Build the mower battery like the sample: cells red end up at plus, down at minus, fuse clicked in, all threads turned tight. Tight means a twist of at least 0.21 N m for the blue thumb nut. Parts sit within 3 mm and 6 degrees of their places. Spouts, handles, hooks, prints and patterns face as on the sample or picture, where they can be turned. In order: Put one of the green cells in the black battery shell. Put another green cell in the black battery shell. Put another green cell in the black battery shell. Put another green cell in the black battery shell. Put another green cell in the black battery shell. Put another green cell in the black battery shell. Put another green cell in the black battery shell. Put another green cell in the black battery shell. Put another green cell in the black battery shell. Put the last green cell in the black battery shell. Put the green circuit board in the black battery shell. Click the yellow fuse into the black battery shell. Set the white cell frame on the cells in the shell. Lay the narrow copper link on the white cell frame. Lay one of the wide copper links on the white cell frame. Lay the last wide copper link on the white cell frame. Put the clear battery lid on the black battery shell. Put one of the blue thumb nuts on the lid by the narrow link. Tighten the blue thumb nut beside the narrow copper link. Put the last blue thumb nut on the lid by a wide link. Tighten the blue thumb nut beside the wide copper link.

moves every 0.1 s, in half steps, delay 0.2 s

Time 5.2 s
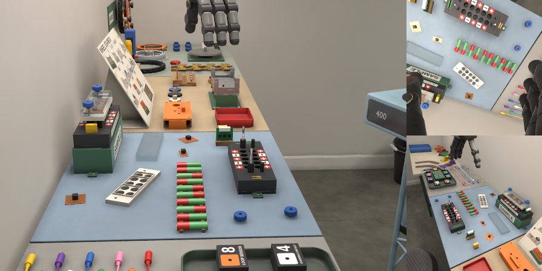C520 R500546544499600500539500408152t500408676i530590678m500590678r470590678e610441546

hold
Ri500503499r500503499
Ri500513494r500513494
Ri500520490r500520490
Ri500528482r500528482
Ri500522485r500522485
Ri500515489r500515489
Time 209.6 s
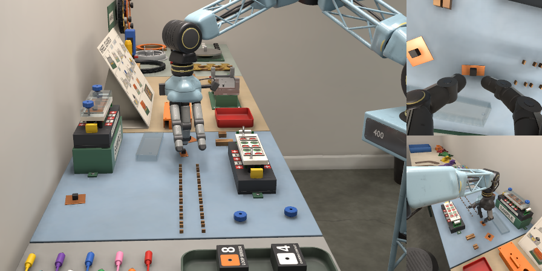C520 R485627587500600499520499402021t500475676i530623658m500520677r470624657e581525643

Rt500501500i500505496m500501500r500503497
Rt500502499i500504497m500497499r500503497
Rt500500501i500505496m500503501r500504496
R500506500500502500500r500505496
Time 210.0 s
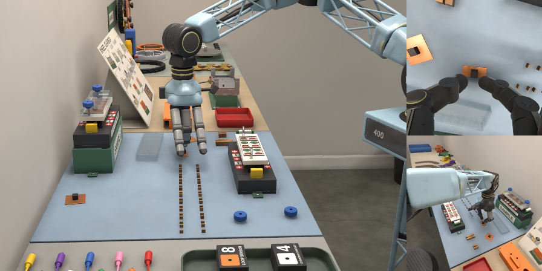C520 R485628588500600500522500403015t500478675i530620661m500516677r470621660e581525643

R500512500500504500500r500503497
R500520500500506500500i500501499r500504496
R502524500
R502524502e497516507
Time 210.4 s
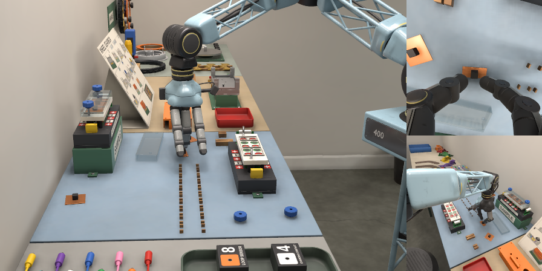C520 R485629588500600500521500402017t500478676i530623658m500519678r470623658e581525643

R500518500t500502500
R500510500t500505500m500496501
Rt500506500
Rt500506500m500495500
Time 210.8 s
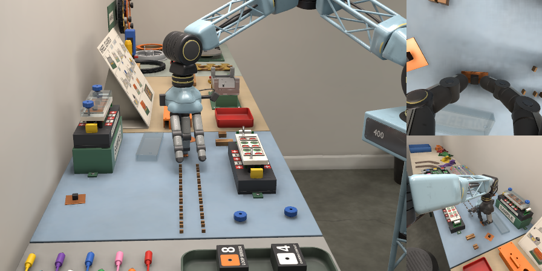C520 R485634588500600500519500402017t500478676i530623658m500519678r470625656e580528644

Rt500502499m500498499
Rt500504498i500500499m500494498r500497502
Rt500507497i500496503m500490496r500493506
R502494500i500492507r500493506
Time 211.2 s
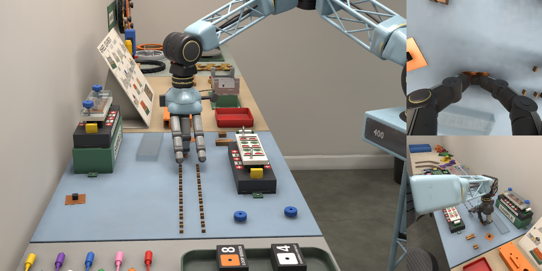C520 R485634588500600500519500402013t500481677i530623658m500517678r470625656e580528644

R502484500500496500500i500492506r500492506
R507462496500482500500i500494504r500492506
R517438494500466500500i500495503m500492497r500492506e526480504
R534418486500448500500i500493504r500492505e539474509
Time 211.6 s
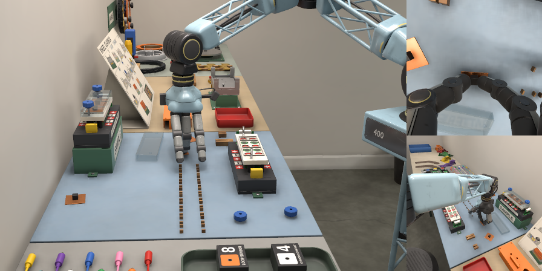C520 R486632588499600500521501402009t500483676i530613667m500514677r470616663e580527643

R548412479498434500500i500492505r500492505e548472512
R567416472500426500500i500492505r500492505e555472514
R583428467500424498500i500493504r500492505e557480518
R595448460500422498500i500496502r500492504e558490521
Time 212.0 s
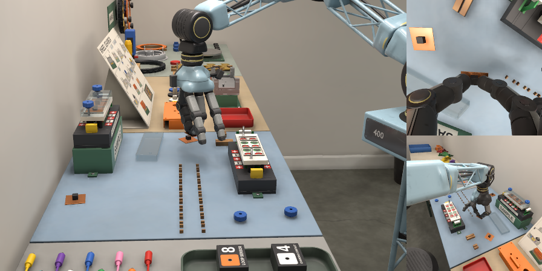C520 R493616584499600500556501417009t500483676i530605672m500514677r470607670e587522645

R603468456500422498500r500492504e555500524
R607490455500424498500i500498501r500493503e549514526
R603510456500426498500e539526528
R586528464500434498500e524534525
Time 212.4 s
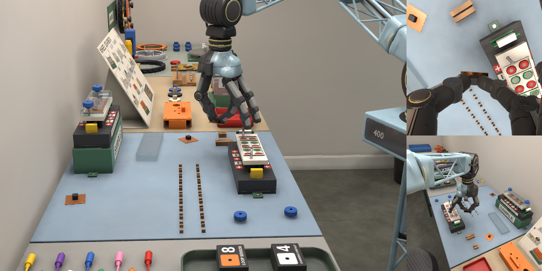C520 R512607576498600500591502458009t500483676i530600675m500514677r470598675e599519649

R566538473500446498500e513534522
R541536482500466498500e503530514
R521526491500482498500
R507514496
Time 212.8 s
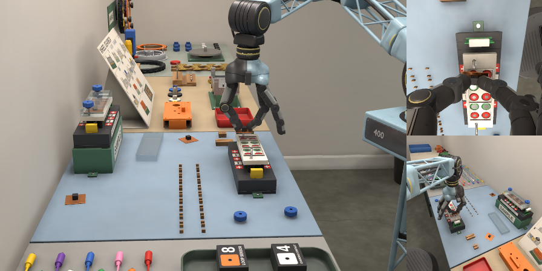C520 R528612570498600500600502499009t500483676i530598675m500514677r470595676e606524654

R502506498500498498500
hold
R500498500
hold
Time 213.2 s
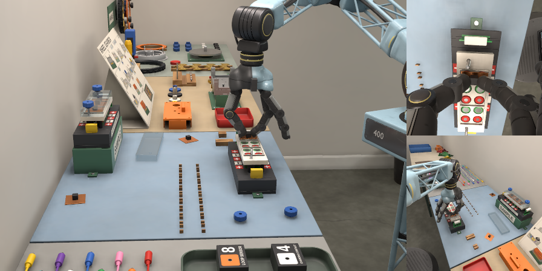C520 R530615569499600500600501504009t500483676i530598675m500514677r470594676e605527655

hold
R500504500
R500508500
hold
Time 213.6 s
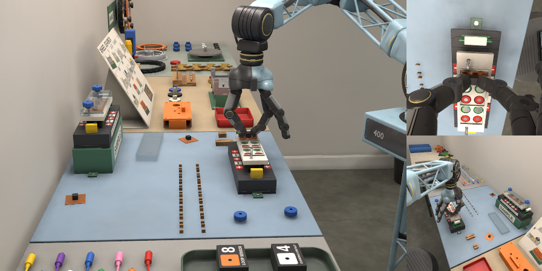C520 R530615569499600500600501504009t500483676i530598675m500514677r470594676e605527655

R498502498
hold
hold
hold
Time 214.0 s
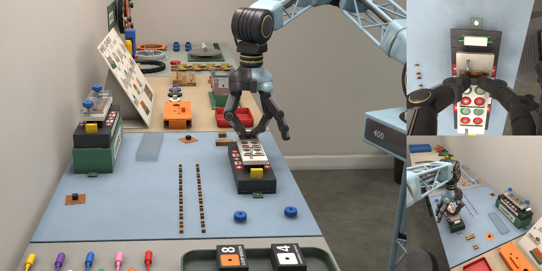C520 R529616569499600500600501504009t500483676i530598675m500514677r470594676e605527655

R502500500t500503499m500496499
R504500499t500501500m500499500
Rt500499500m500501500
R502496500
R500480500t500498500m500501500
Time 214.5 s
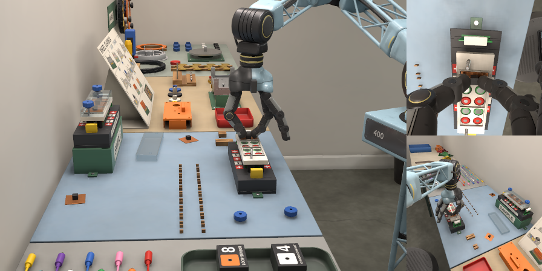C520 R530616569499600500600501504010t500482676i530598675m500515678r470594676e605527655

R498464502
R490466510500506500500t500498500i500503498m500501500r500504498
R479478523500516500500i500514491m500502500r500515492e508494500
R461484544500528500500i500516490r500517491e509496502
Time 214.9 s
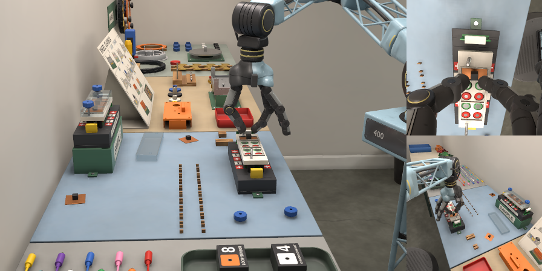C520 R530611569499600500600501504012t500481676i530598675m500516678r470594676e606525654

R444484562500538500500i500516489r500521487e506494501
R431490575500546500500t500499499i500513490m500502500r500517488e502492498
R425498583500550500500i500511492r500512491e495494495
R421506586500552502500t500499500r500507494e488498494
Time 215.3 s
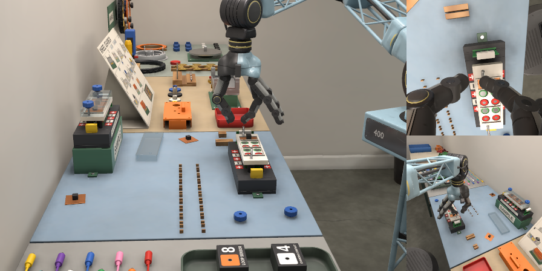C520 R521608579499600500599500483015t500479676i530615665m500518678r470614665e608524654

R421512586500554502500i500504497e481506496
R421524586502554502500i500501499r500502498e474510496
R423534583502552502500e469516497
R429548576502552502500e465522498
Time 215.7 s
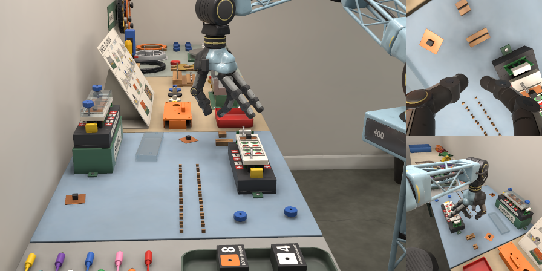C520 R505609596500600499586500449018t500478676i530624658m500519678r470624658e605524654

R438560568500550502500e465528500
R453568554502542502500e469532501
R465564537502534502500
R482548519502522502500
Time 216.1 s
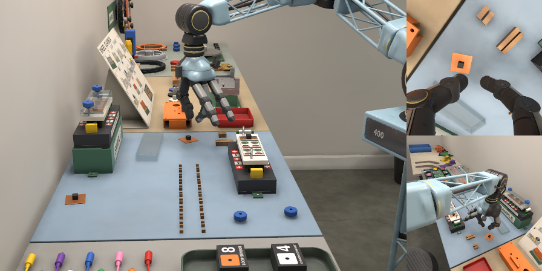C520 R492619611500600499563499422018t500478676i530624657m500519678r470624657e598528653

R492532508500510502500
hold
R500504500500500502500
hold
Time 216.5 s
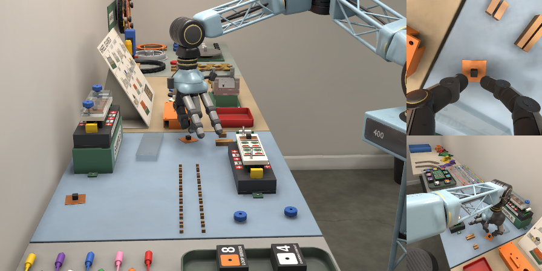C520 R488628615500600500552500414018t500478676i530624657m500519678r470624657e594533653

hold
hold
R502506500
R502514500500498500500
R502522500
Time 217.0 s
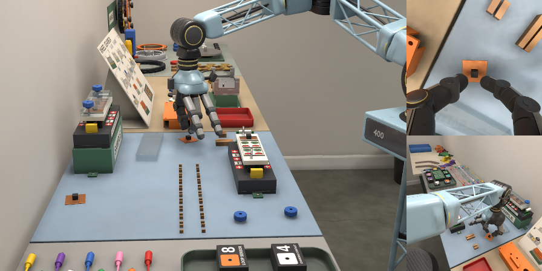C520 R488628615499600500552500414018t500478676i530624657m500519678r470624657e595533654

R500524500500498500500e497518505
R500522500
R500516502t500502500m500498500
R500508500t500506500m500495500
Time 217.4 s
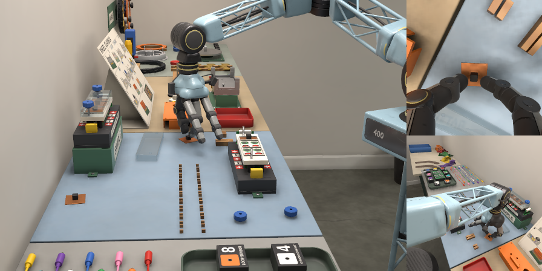C520 R488632615499600500553500415018t500478676i530624657m500519678r470624657e594535654

hold
Rt500506500m500495500
Rt500502499m500497499
Rt500505498i500495504m500492497r500495504
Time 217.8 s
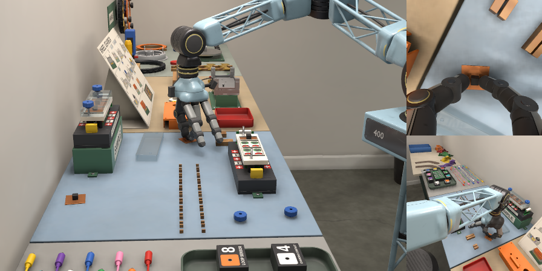C520 R488634615499600500553500415013t500481676i530624657m500517678r470624657e594536654

R500500500t500504497i500493506m500492496r500493506
R502492500500498500500t500507497i500493506m500490496r500492506
R503478495500494500500i500492506m500491497r500492506
R511454485500486500500i500492506r500492506e512478497
